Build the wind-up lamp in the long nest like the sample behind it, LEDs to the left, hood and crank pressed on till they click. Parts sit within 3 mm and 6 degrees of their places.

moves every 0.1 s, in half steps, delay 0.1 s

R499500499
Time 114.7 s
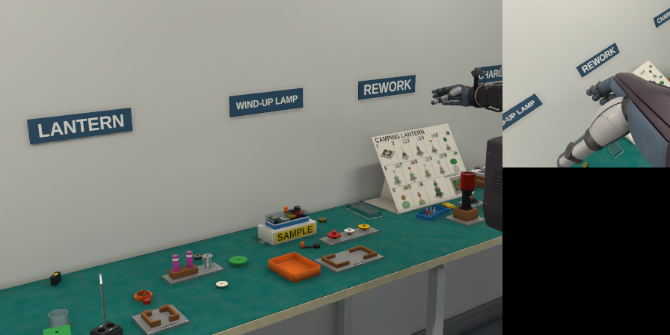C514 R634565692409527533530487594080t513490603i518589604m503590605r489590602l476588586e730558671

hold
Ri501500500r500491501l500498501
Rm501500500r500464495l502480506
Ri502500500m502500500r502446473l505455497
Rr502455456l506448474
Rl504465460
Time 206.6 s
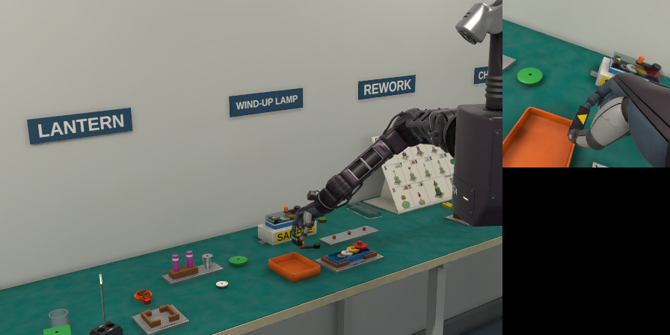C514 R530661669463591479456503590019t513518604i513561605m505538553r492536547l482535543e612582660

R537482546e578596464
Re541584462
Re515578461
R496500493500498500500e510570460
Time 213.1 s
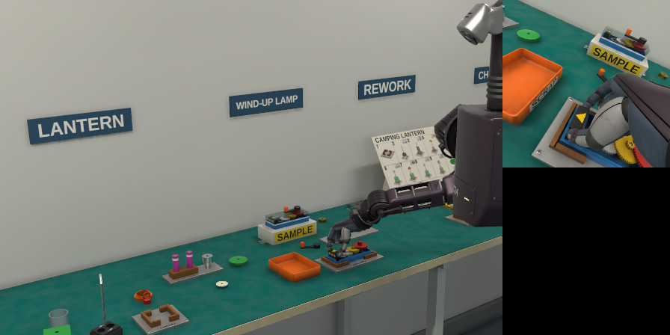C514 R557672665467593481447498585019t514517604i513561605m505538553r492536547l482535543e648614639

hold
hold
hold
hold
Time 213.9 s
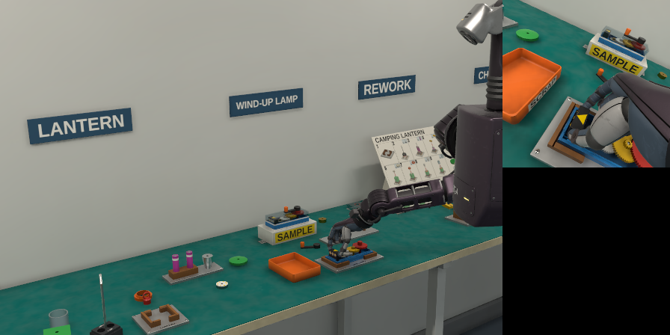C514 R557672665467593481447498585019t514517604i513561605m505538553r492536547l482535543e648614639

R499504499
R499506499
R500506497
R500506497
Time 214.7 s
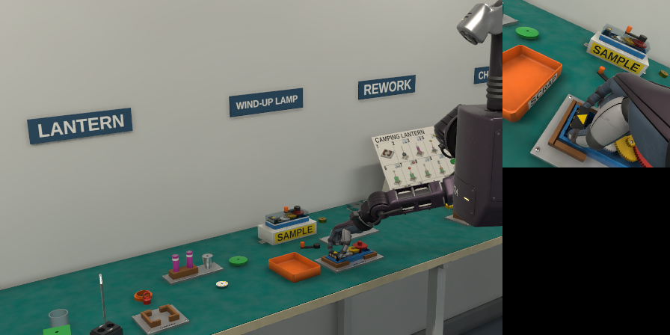C514 R557673665467593481447498585019t514517604i513561605m505538553r492536547l482535543e648615638

hold
hold
hold
hold
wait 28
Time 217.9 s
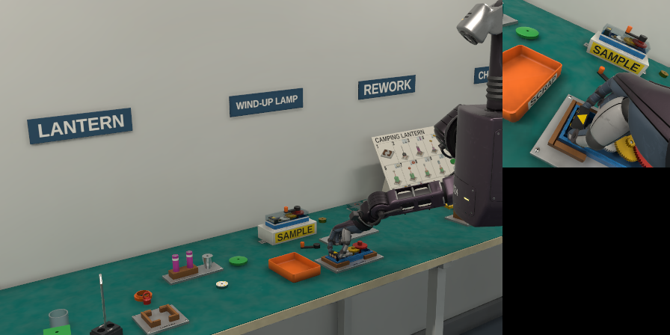C514 R557673665467593481447498585019t514517604i513561605m505538553r492536547l482535543e648615638

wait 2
Rt500510498i501490498
Rt500502500i500498500
Rt500498500i500502500
Rt500496500i500504500
Rt500496500i500504500
hold
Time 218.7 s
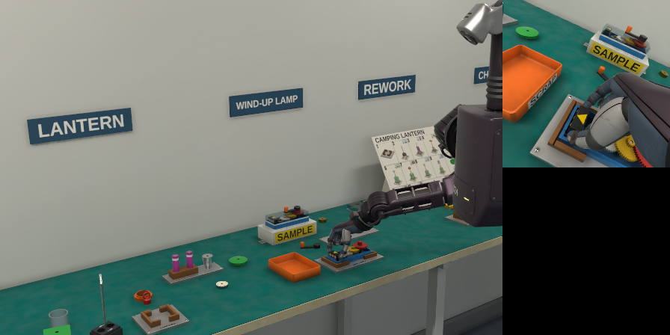C514 R557674665468593481447498585024t513514604i513564606m505538553r492536547l482535543e648615638

Ri500502500m500499504r500499503l500498502
Rm500500505l500499504
R499496499t499499500m500500505r500498506
R499482499499502499500m500500505l500500502
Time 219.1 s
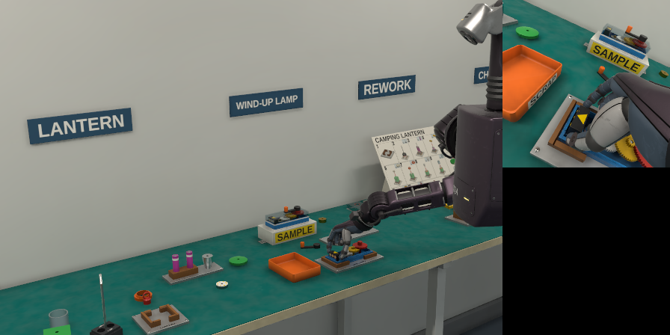C514 R557673665467593481447498585027t513512605i513566606m505537557r492535550l482533545e648615638

R499472499494508494500t499500500m500499504r500500503l500500503
R496472502486516492500m500499504r500500502
R493474504481524491500m500500502r500500502
R489478509481530491500l501499502
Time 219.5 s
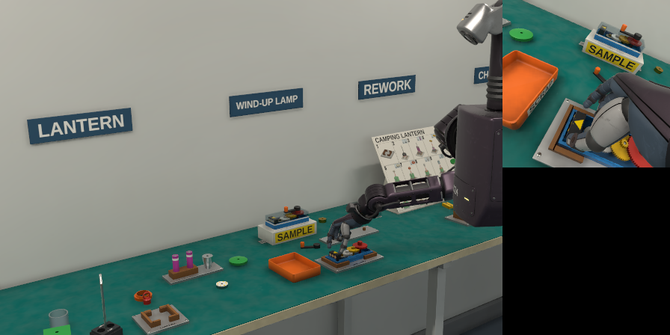C514 R557669665469593478453506588027t513512605i513566606m505536562r492534554l482533548e647613640

R485480513486534492500
R481484517491536495500
R479490519497538497500
R479494519499540499500
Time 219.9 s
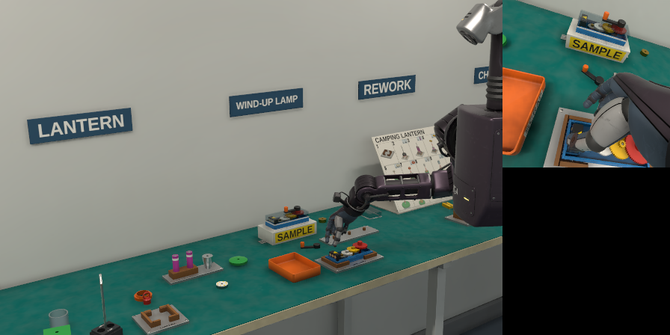C514 R554665668468592477476516596027t513512605i513566606m505537562r492534555l482532550e641614642

R479498519500540500500e460514501
R478498518501540499500e456502511
R479500519506538497500e457496517
R479502516511534497500e455486524
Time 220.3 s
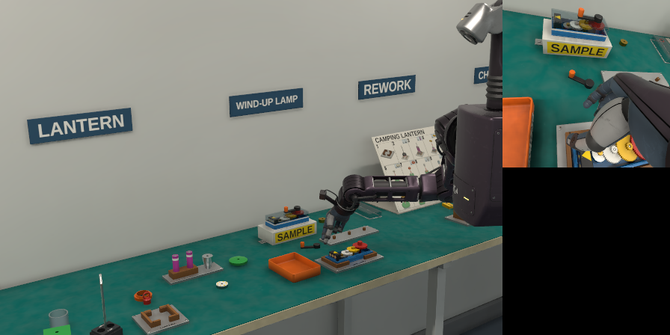C514 R550665673464592487504516599027t513512605i513566606m505537562r492534555l482532550e633617642

R479504513517532497500e450460541
R480508509524528495500e439436553
R488508510522524494500e440438545
R496504507514514497500e464464524
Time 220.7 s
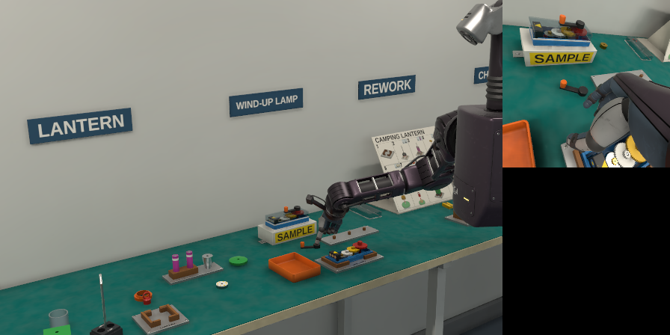C514 R546666676465594507525502597027t513512605i513566606m505537562r492534555l482532550e623610649

Re487486507
hold
hold
hold
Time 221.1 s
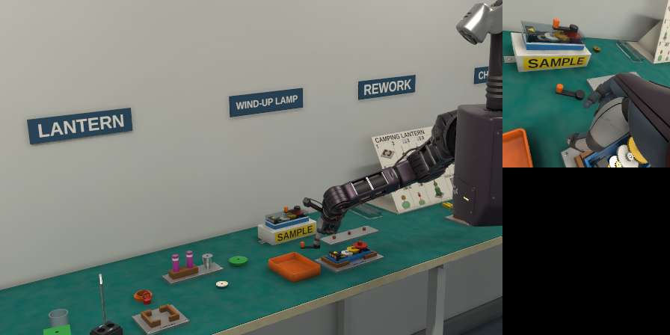C514 R546667677466593512529499596027t513512605i513566606m505537562r492534555l482532550e618605652

hold
B500499500
B499494497
B496485492
B494475487
B491466482
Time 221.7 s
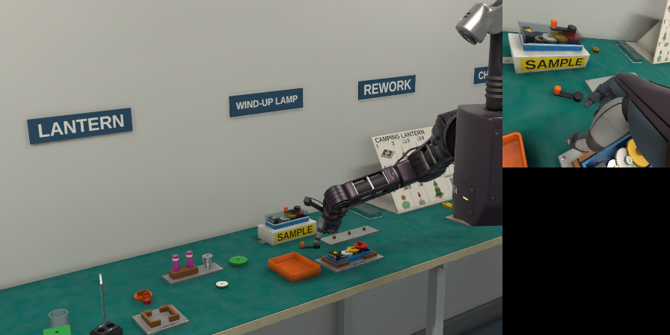C514 R547666680467593512530498595027t513512605i513566606m505537562r492534555l482532550e619605655

B490458478
B488452475
B487448472
B485444470
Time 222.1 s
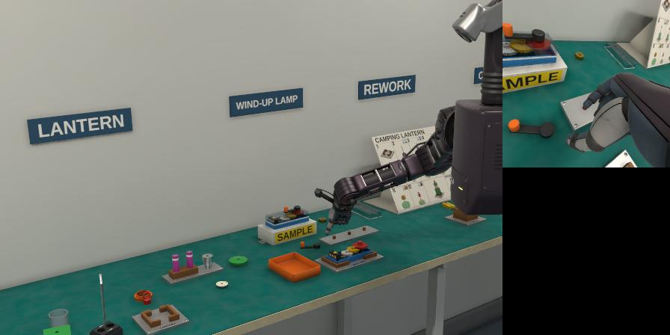C514 R559667702467593514535499593027t513512605i513566606m505537562r492534555l482532550e630605672

B485443470
B484442470
B485444470
B486448472
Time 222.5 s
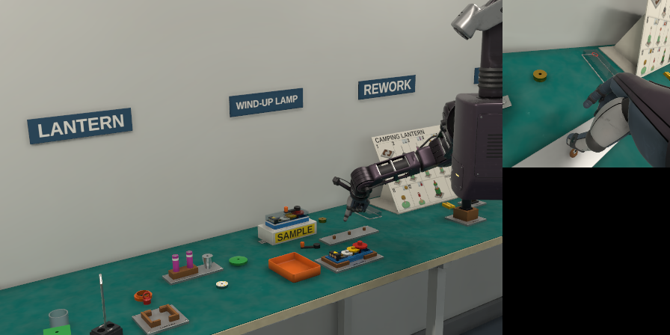C514 R582667735469593517544499590027t513512605i513566606m505537562r492534555l482532550e652605701

B489454475
B490460479
B492468483
B494477488
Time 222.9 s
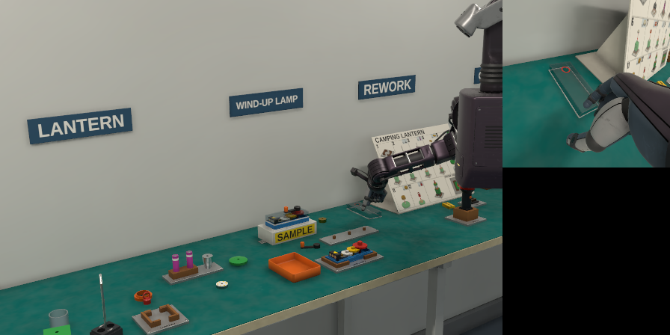C514 R598667755470593519550499587027t513512605i513566606m505537562r492534555l482532550e663605714

B497486493
hold
hold
hold
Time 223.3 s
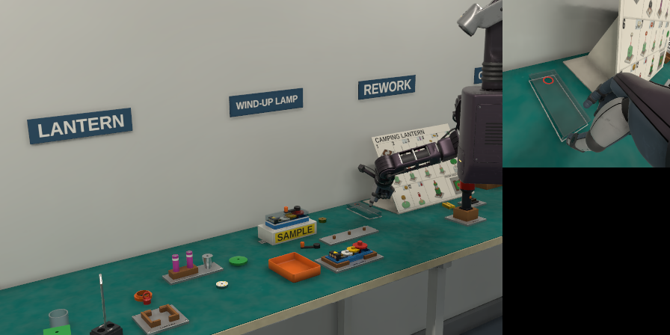C514 R605667763470593519552499585027t513512605i513566606m505537562r492534555l482532550e668605720

hold
hold
hold
hold
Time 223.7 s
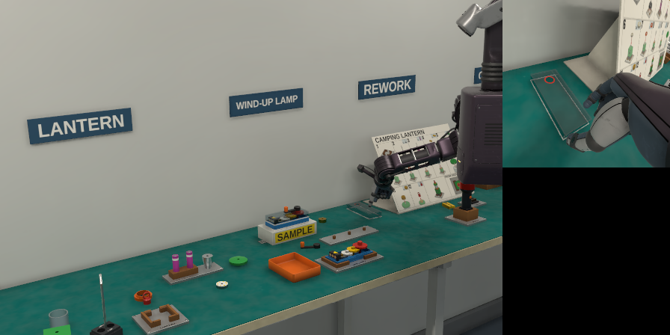C514 R604667762470593519552499585027t513512605i513566606m505537562r492534555l482532550e668605720

hold
Ri500501500
Rt500496501i501506501m499500507
Rt500488501i503514501m499505524
Rt500482500i505516500m499527539
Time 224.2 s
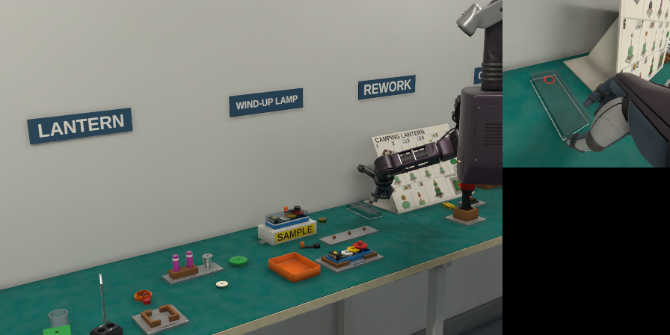C514 R604667762470593519552499585030t512510605i513570606m505536566r492534555l482532550e668605720

Rt500482498i504515498m501547535
Ri502510497m501543519
Rt500494498i503506498m501531504
Rm500514500
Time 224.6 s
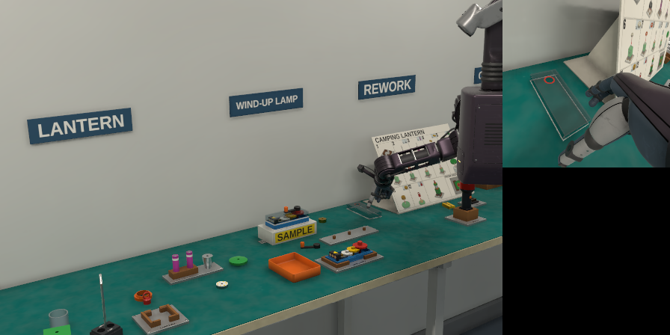C514 R604667762470593519552499585079t512491604i518587605m505580605r492534555l482532550e668605720

Ri502501500
hold
hold
R492496506500512500500t500503501i500497501m500498500e478482515
R485492513500522500500t500508501i500491501m500495499e450452535
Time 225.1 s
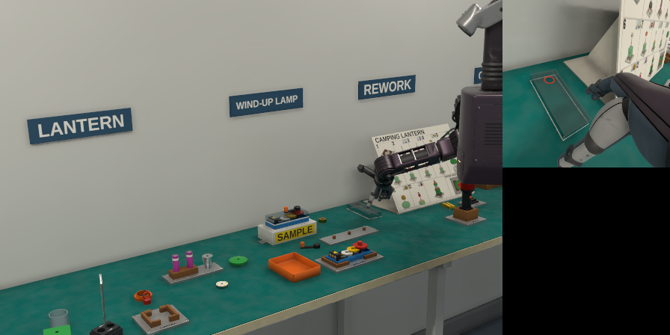C514 R604667762470593519552499585080t512490603i520589604m505589605r492534555l482532550e668605720

R482490522499530499500i500492501m500495500e430434544
R486494523499534499500t500506501m500495500e427440536
R491498524499536499500t500504500e428456523
R489500523499536499500t500501500m500496500e431472512
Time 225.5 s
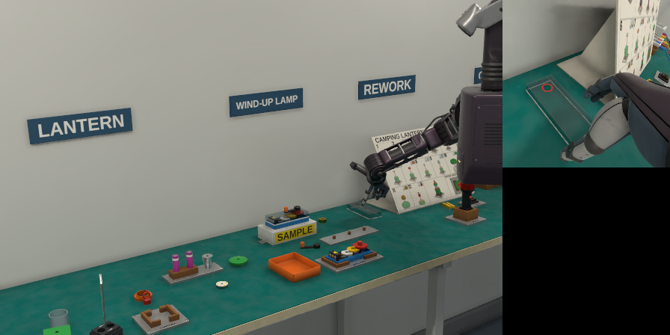C514 R601666766474594524567499574073t512497604i520581605m505584605r492534555l482532550e656595727

R488506522499534499500e434486503
R486512517500534500500e435498496
R489518512500532500500e443510490
R493522504500528500500e450516489
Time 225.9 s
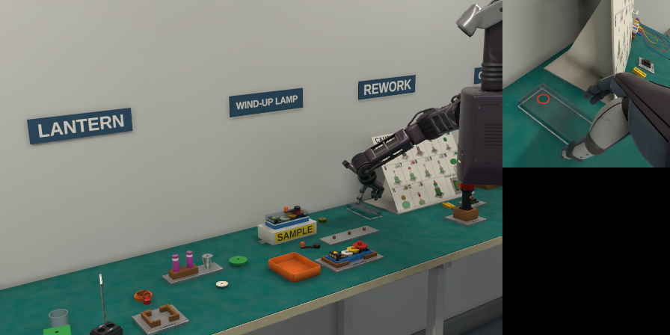C514 R599668771482594529585500553069t513498604i520581605m505580605r492534555l482532550e640592727

R497516500500518500500
hold
hold
hold
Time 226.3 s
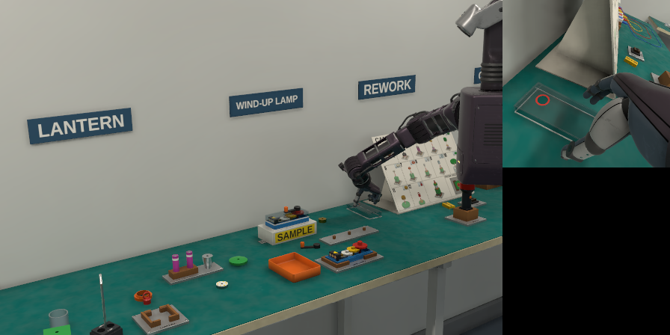C514 R598670772485594531590500544069t513498604i520581605m505580605r492534555l482532550e636594726

hold
hold
R501498496
hold
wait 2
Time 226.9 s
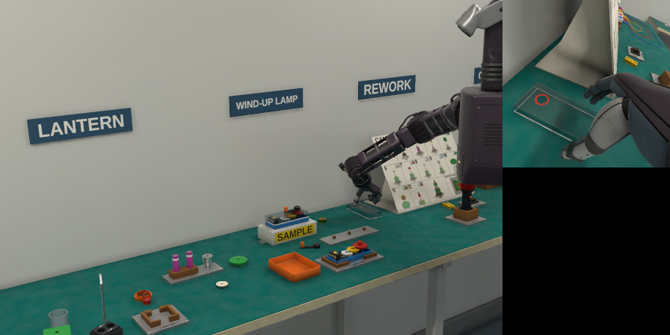C514 R599670772485594531590500544069t513498604i520581605m505580605r492534555l482532550e636594726

R502504510
R503506520
R504510525e480502495
R504512525
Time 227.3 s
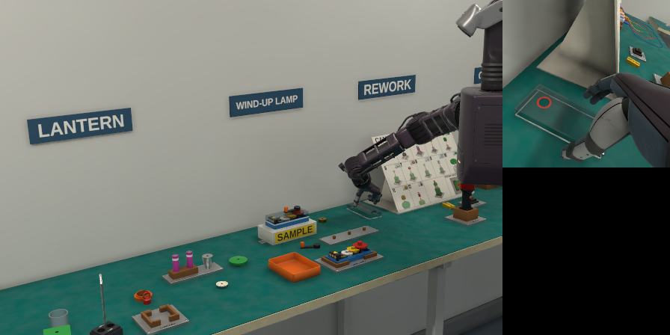C514 R599671774485594531590500544069t513498604i520581605m505580605r492534555l482532550e636594726

R501518520500500500500
R502524510
R502526504
R503522500
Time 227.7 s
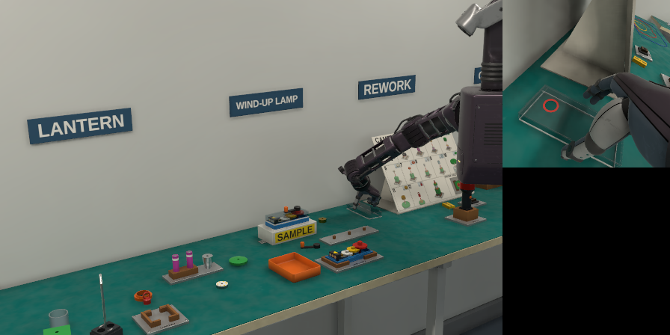C514 R599676778485594531590500544069t513498604i520581605m505580605r492534555l482532550e631596724

R501514499
hold
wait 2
Rt500513500i500488500m500488500
hold
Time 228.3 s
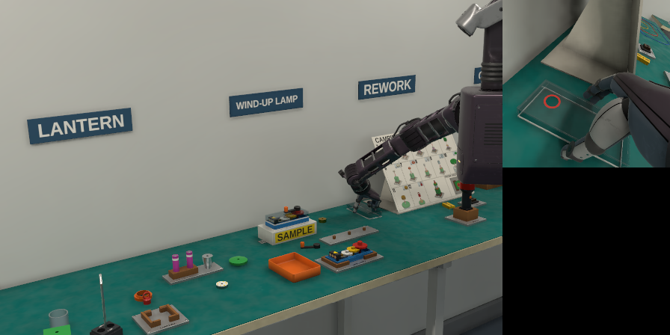C514 R599679779485594531590500544069t513498604i520581605m505580605r492534555l482532550e630599723

Rt500512500i500489500m500488500
Rt500502500i500501500m501500500
Rt501509500i499499500m500498499r500500498l500501499
Rt501517499i499495500m500495499l500500498
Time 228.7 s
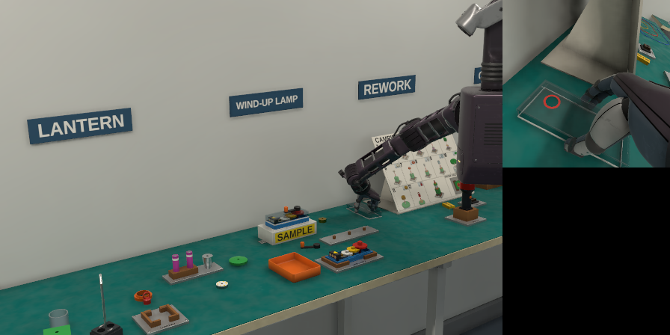C514 R599679779485594531590500544053t513506604i520572606m505572606r492534555l482532550e630599723

R500488497t501518499i499493500m500492499r500500497l501500498
R498468496499502501500t501518498i500490500m500489499l501500498
R495444490499508504500i500489499m500489498r500500498l501500498
R490426479496518510500r500500498l500500498e520448525
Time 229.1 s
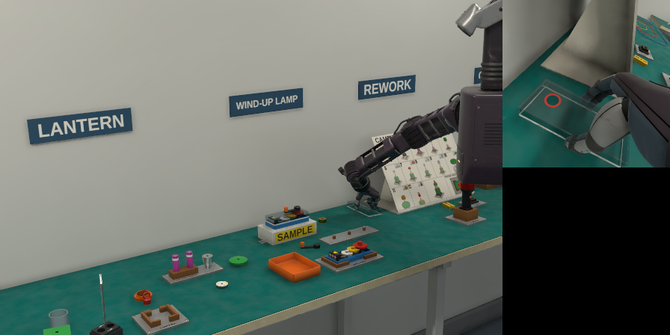C514 R599675778485594530590501543051t513509605i520572606m505572605r492534552l483533547e631597724

R476422464495528514500r500500498l500500498e508438521
R465434444495532517500e485430516
R453450428495534517500t501519498i499492500r500500498l500500498e462432508
R447466417496538513500e445438494
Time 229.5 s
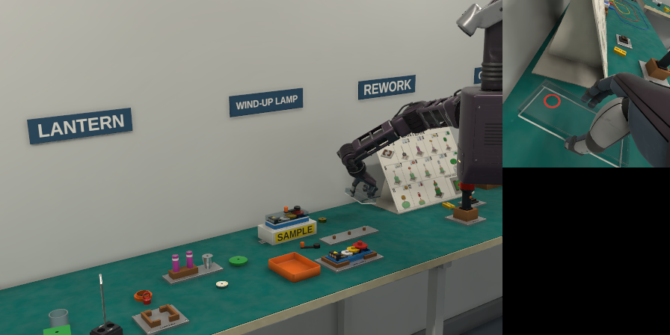C514 R594661770481593531596511526051t513508605i520571605m506571605r492534550l483533545e633585728

R441480408497540509500e426454482
R437490401500542506500r499501498l500501499e414466471
R439496398500542503500e413478464
R446496394500542500500e417486460
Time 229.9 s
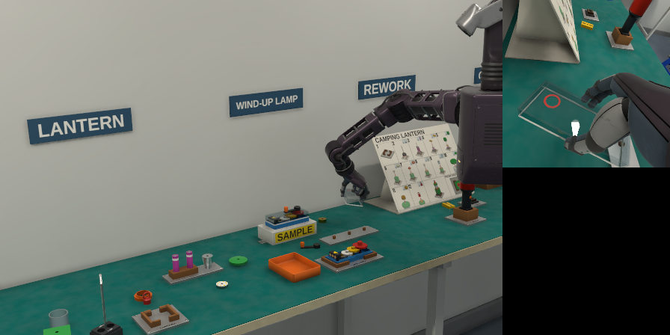C514 R582658752484592535598518498051t513508605i520571605m505571605r492534548l482533544e619575725

R453498389500540500500e427486458
R460498385500540500500e432490458
R466498385500540500500e445496462
R473498383499542499500e451496462
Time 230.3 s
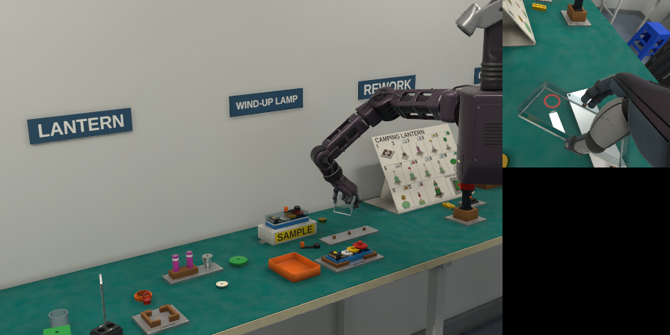C514 R573657727496592538593518468051t513508605i520571605m505571605r491534548l482534543e602572715

R478500383497542500500e458498466
R483498382499542501500
R487500383499540499500
R490500383496540496500
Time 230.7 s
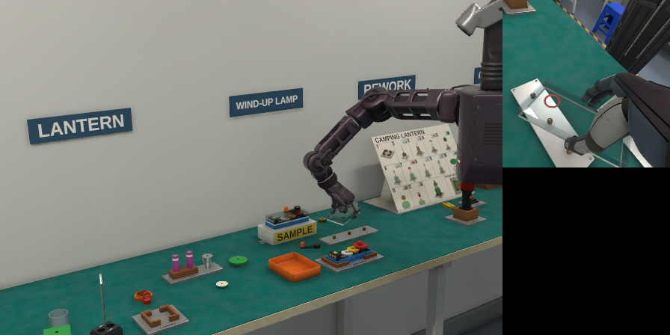C514 R570658704507592537580517443051t513508605i520571605m505571605r491534548l482534543e595572709

R491502390493538493500
R491506393490538490500
R492514398486536489500
R492524404486534489500
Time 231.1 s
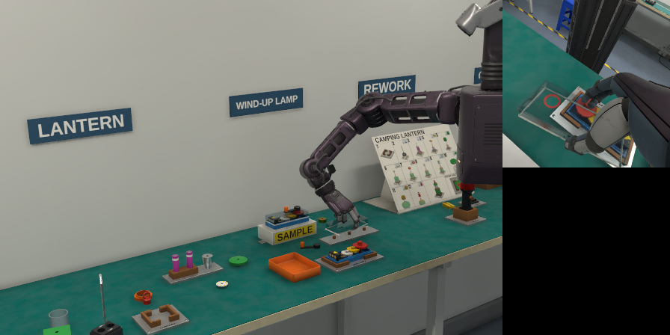C514 R569658685520593530566510425051t513508605i520571605m505571605r491534548l482534543e591574704

R494534422486526492500
R497542451491516495500
R501538476496508499500
R501520490
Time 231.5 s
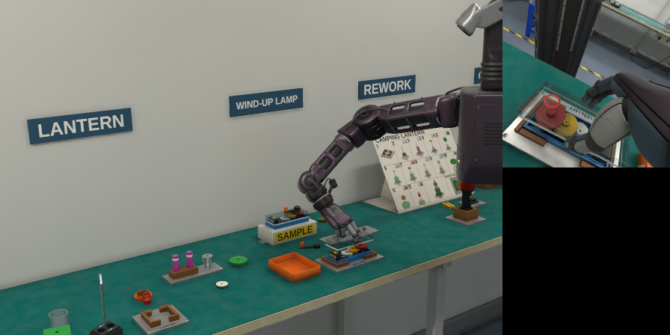C514 R568666671530594519553500415051t513508605i520571605m505571605r491534548l482534543e588583698

hold
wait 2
R501500499
R501502499500498500500
R501504499
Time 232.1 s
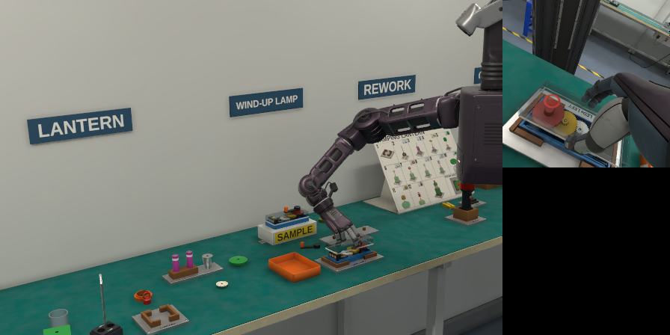C514 R568667671529594518553500415051t513508605i520571605m505571605r491534548l482534543e588585697

R501506499t500519498m499491499r500501499l500501499
R501508499
R501510499
R501510499
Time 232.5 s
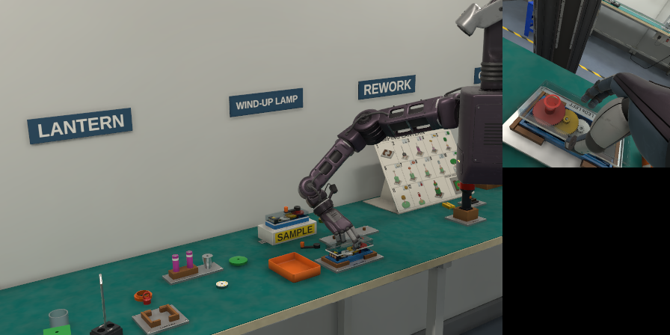C514 R568669671529594518553500415051t512508605i520571605m505572605r491535547l482535543e588586697

R501510499
R501510499
R501510499
R501510499
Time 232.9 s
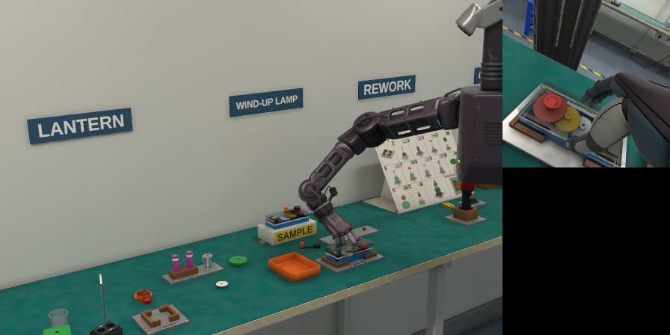C514 R568671671529594518553500415051t512508605i520572605m505572605r491535547l482535542e588589695

R500510497
R500508497
hold
R501498499
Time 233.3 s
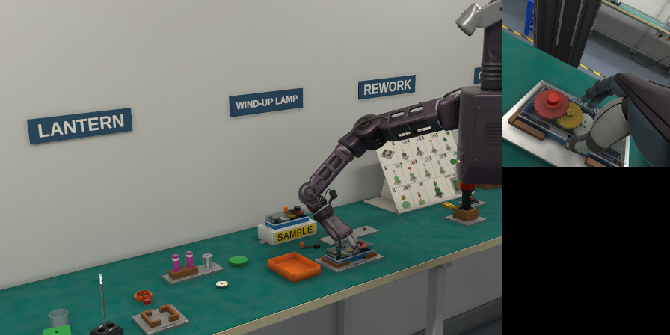C514 R568673671529594518553500415051t512508605i520572605m505572605r491535547l482535542e588590695

hold
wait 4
R503500497t501525496i500488499m500487498r500501500
R503504497t503537490i499481498m500481496l500500501
R503508497t503538489i499481497
